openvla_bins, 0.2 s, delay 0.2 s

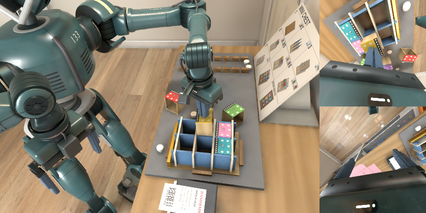R -183 132 551, 11 73 68, 60 -60 54, 110. L 133 18 761, 19 68 70, -65 -45 61, 3. Base. Camera 706, -11 -73 -68

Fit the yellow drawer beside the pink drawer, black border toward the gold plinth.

128 128 128 128 128 128 255 129 128 128 126 127 129 1 128 128 128
